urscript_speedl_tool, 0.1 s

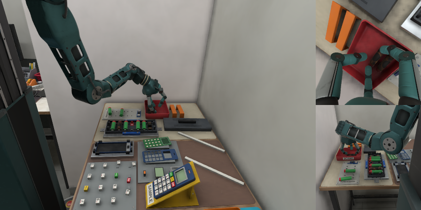R 24 467 872, 34 94 3, -93 34 -10, 44, tips 0 -12 145, 34 20 153, -34 19 153. Base. Camera 496, 3 46 89, 100 -5 0

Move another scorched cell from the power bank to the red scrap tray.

speedl(in_tool([0.000, 0.000, 0.000, 0.00, 0.00, 0.00]), a=5)
rq_move(205)
set_thumb([0.000, 0.000, 0.000])
set_index([0.215, 0.125, 0.095])
set_middle([-0.214, 0.119, 0.090])
set_base([0.000, 0.000, 0.00])
